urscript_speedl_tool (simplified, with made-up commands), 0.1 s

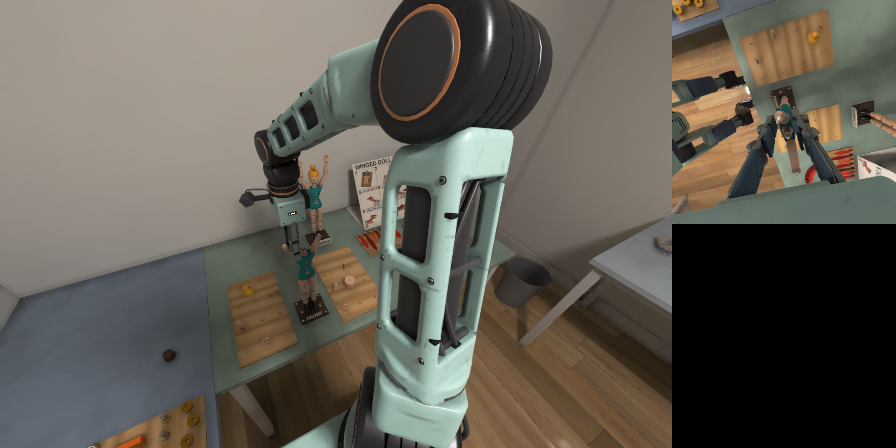R -111 469 455, -1 100 0, -42 -1 91, 28. Base. Camera 766, 0 64 77, 100 0 0

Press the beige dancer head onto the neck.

speedl(in_tool([-0.009, -0.005, -0.070, 0.00, 0.00, 0.00]), a=5)
rq_move(203)
set_base([0.000, 0.000, 0.00])
